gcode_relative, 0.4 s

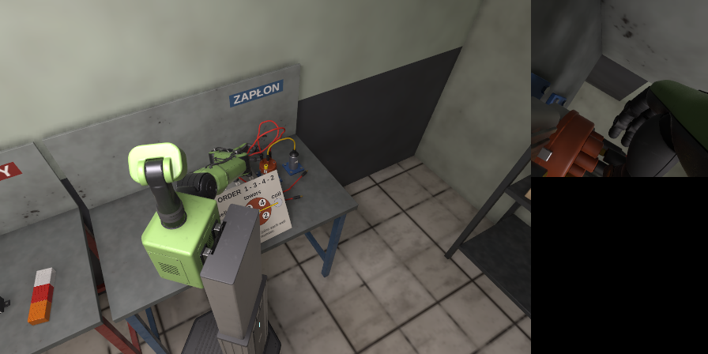R 34 -729 147, -99 -4 -14, 5 -100 -4, 30, tips 14 23 124, 25 69 127, 5 68 125, -10 41 66. Base. Camera -330 430 1348, 18 -64 -75, -96 -27 -1

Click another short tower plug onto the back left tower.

G91 G1 X-7.6 Y3.8 Z9.1 A-2.3 B1.4 C-2.4 S27.0
M100 (thumb) 0.7 0.9 -0.1
M100 (index) -1.0 -0.9 -0.7
M100 (middle) 1.0 -0.1 0.0
